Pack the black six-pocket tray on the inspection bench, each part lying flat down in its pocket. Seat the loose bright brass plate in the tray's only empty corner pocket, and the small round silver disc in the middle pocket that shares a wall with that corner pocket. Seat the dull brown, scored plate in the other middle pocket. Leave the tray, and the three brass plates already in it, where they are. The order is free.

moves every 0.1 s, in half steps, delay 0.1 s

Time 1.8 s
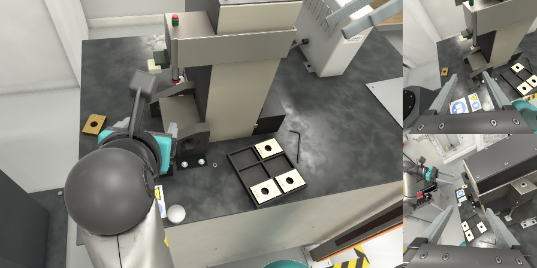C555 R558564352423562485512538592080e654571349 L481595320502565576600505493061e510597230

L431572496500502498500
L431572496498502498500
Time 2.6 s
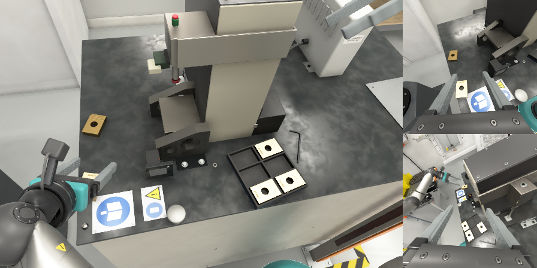C555 R558564352423562485512538592080e654571349 L451627318508566574599501488061e504594242

L466566502
L480548504
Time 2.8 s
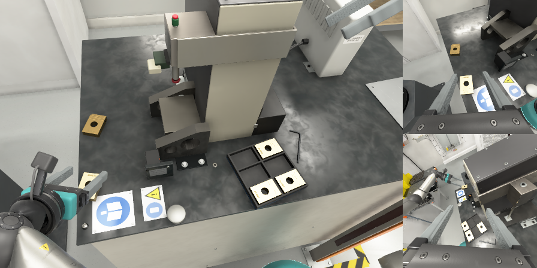C555 R558564352423562485512538592080e654571349 L446635318509567574599500488061e502593247

L493532505
L498516502
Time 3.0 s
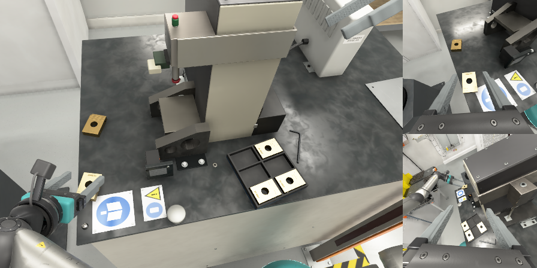C555 R558564352423562485512538592080e654571349 L444639318508567574599500489061e502593249

hold
L500500500
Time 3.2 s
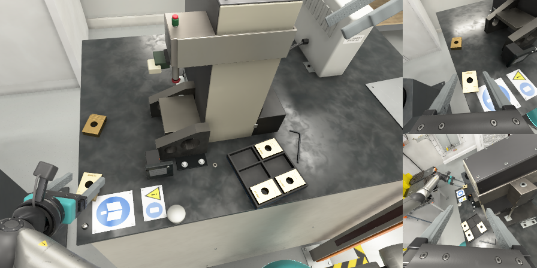C555 R558564352423562485512538592080e654571349 L444641319508567574599500489061e502593250

hold
hold
L498508502500498498496
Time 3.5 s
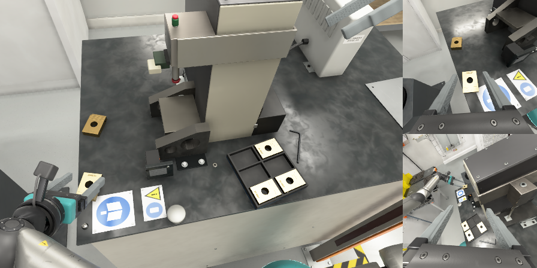C555 R558564352423562485512538592080e654571349 L444641319508567574599500489061e502593250

L498518502500496498500
L498524504502496500500
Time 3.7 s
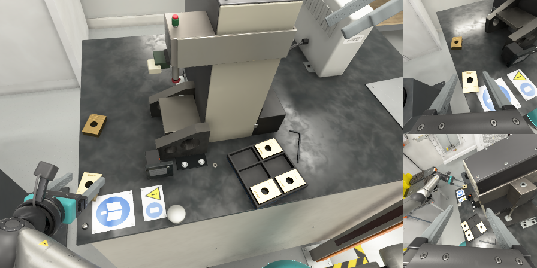C555 R558564352423562485512538592080e654571349 L444641319508567574599500490061e502593250

L498526502
L498522502500498500500
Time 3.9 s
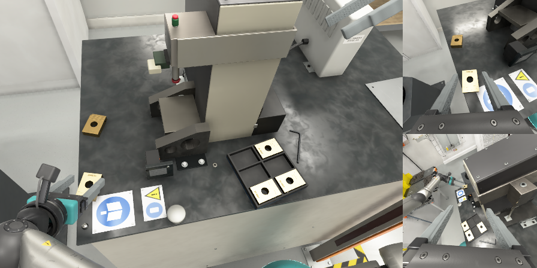C555 R558564352423562485512538592080e654571349 L444645319507566575600500491057e503595252

L500516500
L500508500
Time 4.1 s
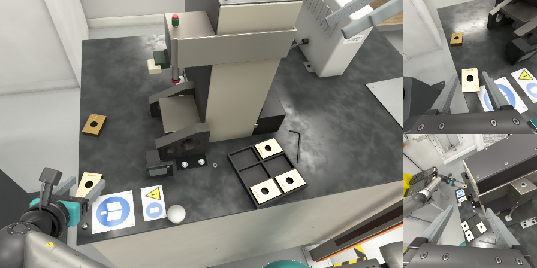C555 R558564352423562485512538592080e654571349 L443647319506566575600499492057e503595253

hold
hold
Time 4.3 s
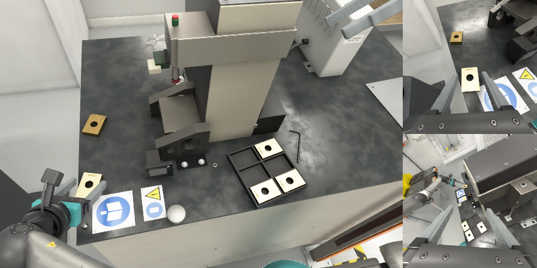C555 R558564352423562485512538592080e654571349 L444648319506566575600499492057e503595253

L500500500500500500460
L500500500500500500460
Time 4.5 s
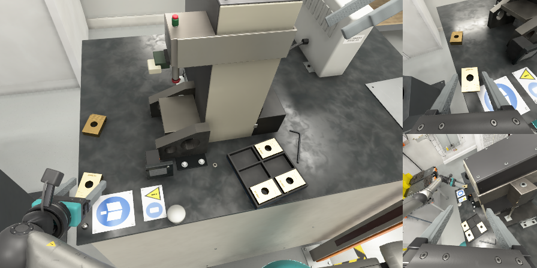C555 R558564352423562485512538592080e654571349 L443648319506566574600500492057e503595253

L500500500500500500460
L500500500500500500460
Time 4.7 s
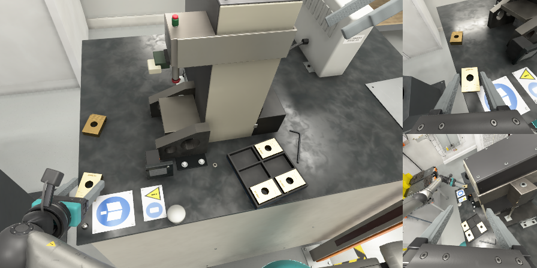C555 R558564352423562485512538592080e654571349 L443648319506566574600500492043e503595253

L500500500500500500490
L500500500500500500490
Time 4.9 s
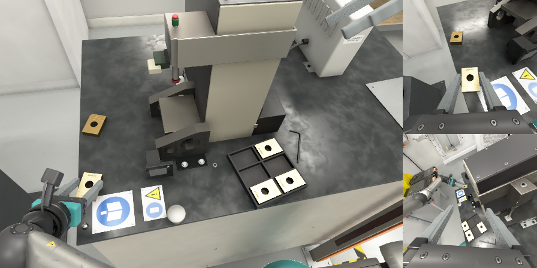C555 R558564352423562485512538592080e654571349 L443648319506566574600499492042e503595253

L500500500500500500490
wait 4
L504486500
L508468501500502500500
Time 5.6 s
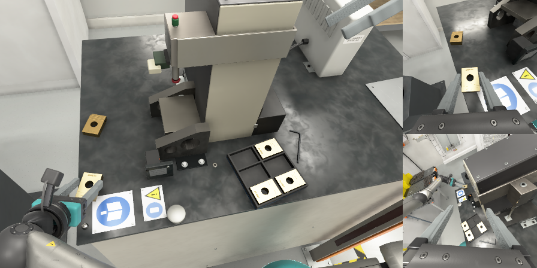C555 R558564353423562485512538592080e654571349 L444647319506567574600499492042e503595252

L525444505502508500500e504502469
L547430505502516500500e508504461
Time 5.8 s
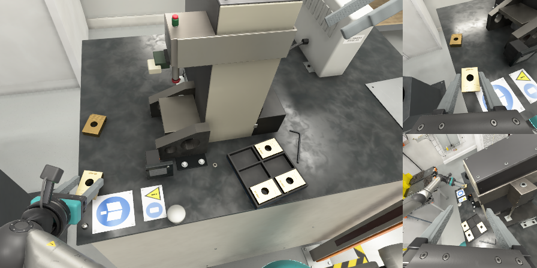C555 R558564352423562485512538592080e654571349 L445643320507567574600499491042e503595250

L569430506500522500500e511504456
L588436510500528500500
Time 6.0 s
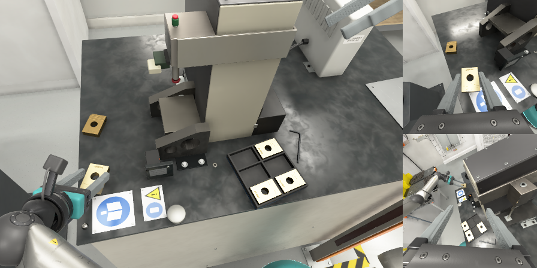C555 R558564352423562485512538592080e654571349 L454634320514567573598500481042e504596243

L600450513502530500500
L606462512502532500500
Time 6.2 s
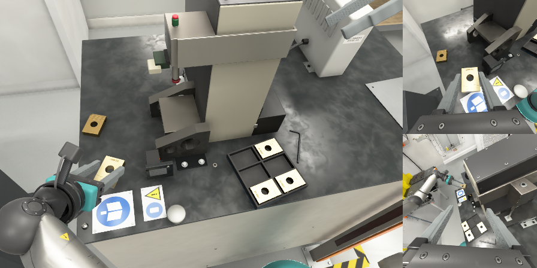C555 R558564352423562485512538592080e654571349 L462629321520567571596500473042e505596241

L608474514502534498500
L612484513502534498500
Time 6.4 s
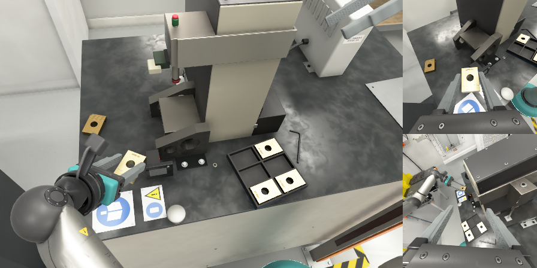C555 R558564352423562485512538592080e654571349 L476626323530567567591500459042e507597237

L612494515502536500500
L613500517502536500500e513518505
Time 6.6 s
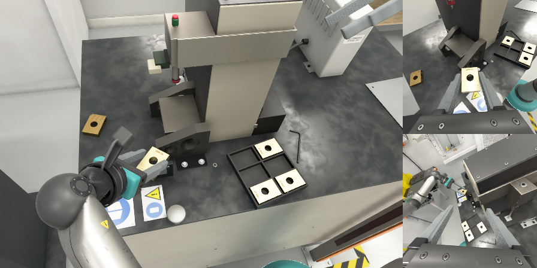C555 R558564352423562485512538592080e654571349 L488625325539567563585500447042e509599236

L611506519502536498500
L607510524502536498500
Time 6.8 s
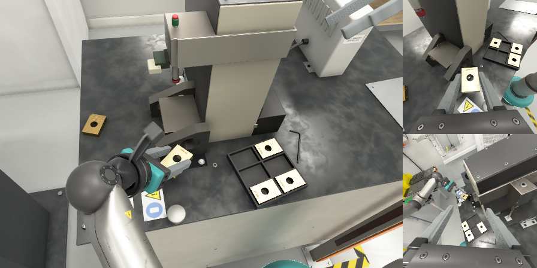C555 R558564352423562485512538592080e654571349 L498626326545567559579500439042e510600237

L606516528502536500500
L602520532502536500500
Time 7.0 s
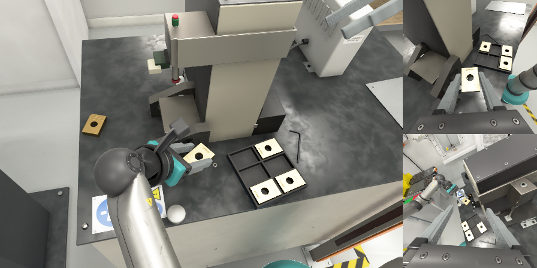C555 R558564352423562485512538592080e654571349 L512628330554567550568500426042e510602240

L601524537500536498500
L593528538500534500500e507520560
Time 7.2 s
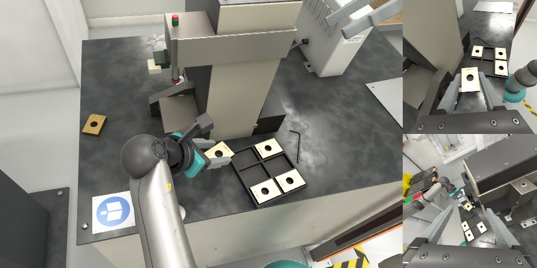C555 R558564352423562485512538592080e654571349 L524631334561567542557499418042e509603245

L577536535502530500500e515524559
L562540529502524498500
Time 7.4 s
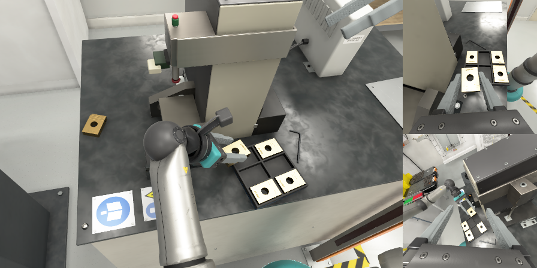C555 R558564352423562485512538592080e654571349 L532635337566567535547500412042e511606252

L536536518502514500500
L515526510500506500500
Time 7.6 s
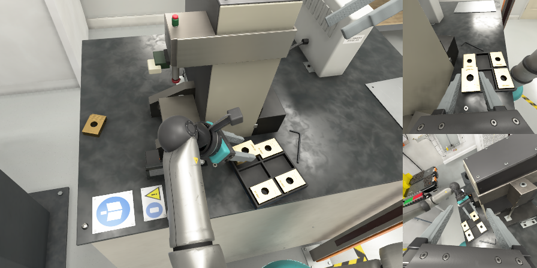C555 R558564353423562485512538592080e654571349 L537639340568567531541500409042e512607256

L504514504500502500500
hold
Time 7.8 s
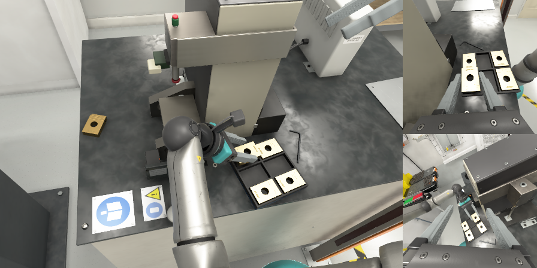C555 R558564352423562485512538592080e654571349 L537641340568567530541500409042e513608257

hold
hold
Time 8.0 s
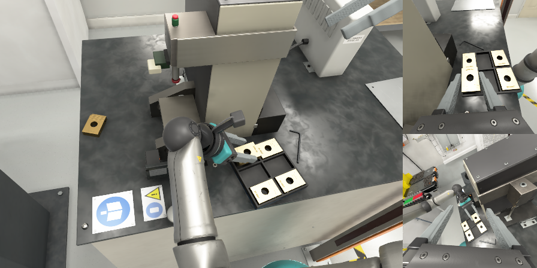C555 R558564353423562485512538592080e654571349 L537641340568567530541500409042e513608257

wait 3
L500506500
L500514500
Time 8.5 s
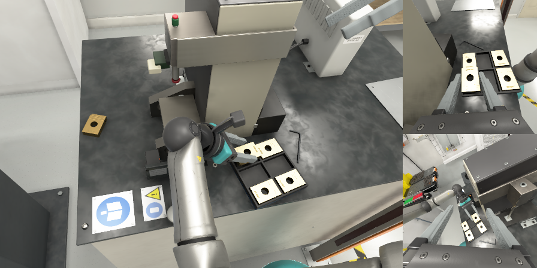C555 R558564352423562485512538592080e654571349 L537642340568567530541500409042e513608257

L502516500
L500516500500498500500
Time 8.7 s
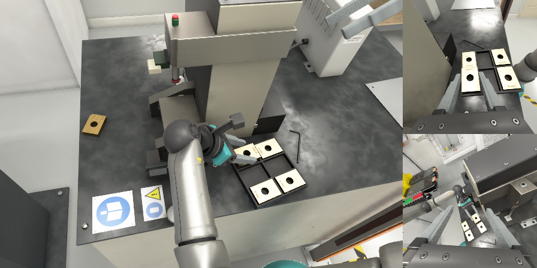C555 R558564352423562485512538592080e654571349 L537643340568567530541500409042e513608257

L500516498
L500514498
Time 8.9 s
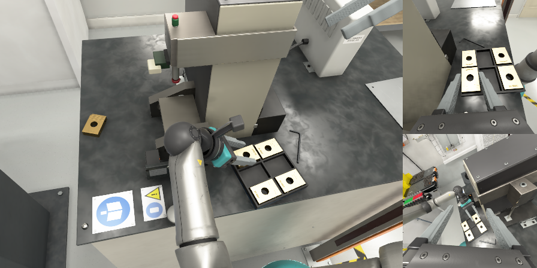C555 R558564352423562485512538592080e654571349 L538646340568567531541500409042e514609256

hold
hold
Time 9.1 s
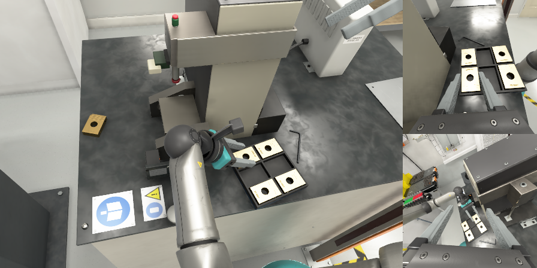C555 R558564352423562485512538592080e654571349 L538647340568567531541500409042e514609256

L498500500
hold
hold
L500502500500500500510
L500502500500500500506
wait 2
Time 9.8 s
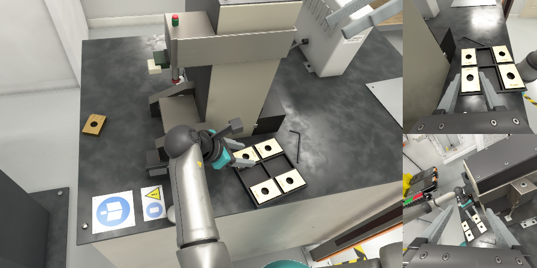C555 R558564352423562485512538592080e654571349 L537647340568567531541500409042e514609256

hold
hold
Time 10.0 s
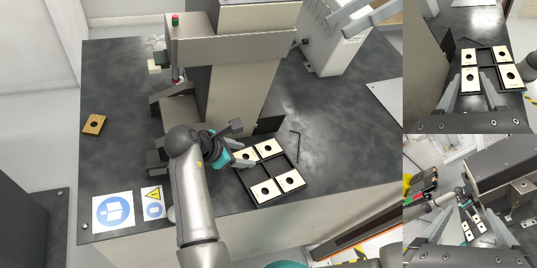C555 R558564352423562485512538592080e654571349 L537647340568567531541500409048e514609256

hold
hold
L498486498
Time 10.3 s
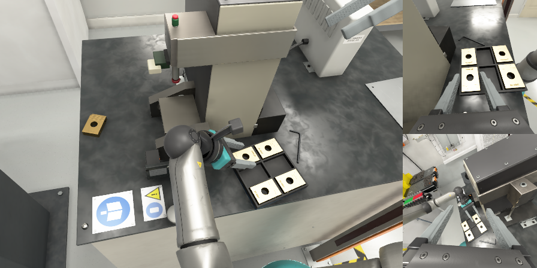C555 R558564352423562485512538592080e654571349 L537647340568567531541500409048e514609256

L491474493502496500512
L478468482502490500500
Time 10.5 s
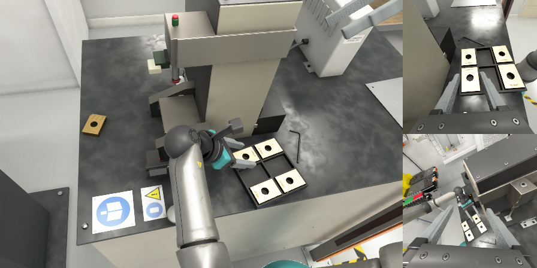C555 R558564352423562485512538592080e654571349 L537645340568567531542500409048e514608255

L466470468500486500500
L448476454500480498500e495486436
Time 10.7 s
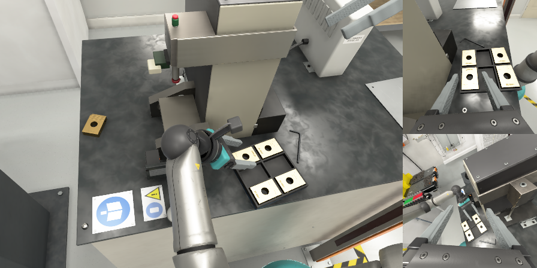C555 R558564352423562485512538592080e654571349 L535642338567566534544501410060e513608253

L435482443500474498500e505488425
L428488436500472498500e513488422
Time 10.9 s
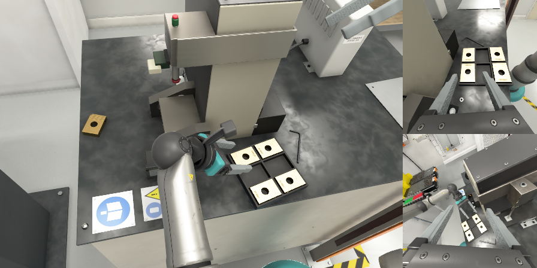C555 R558564353423562485512538592080e654571349 L528639332563566540553500415060e513605242

L426492434502472498500e518490429
R500500500 L424496434500474500500e521494439
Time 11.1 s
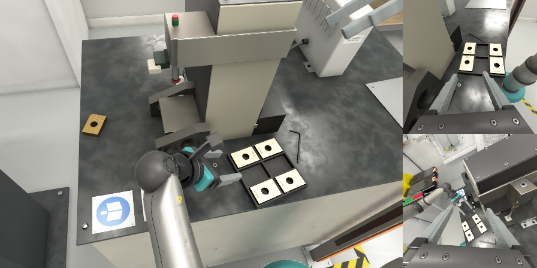C555 R558564352423562485512538592080e654571349 L520638325559566547562500422060e515604233

L424498436500474500500e522494447
L424502436500474498500
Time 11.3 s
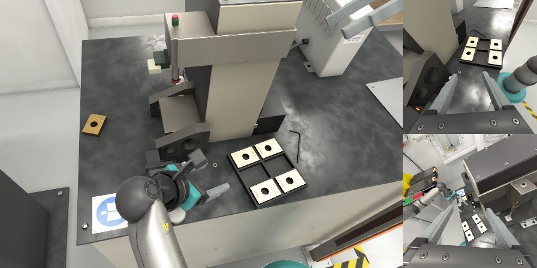C555 R558564352423562485512538592080e654571349 L512637317554565553570501428060e517603228

L428506438502474498500
L440516449502478500500
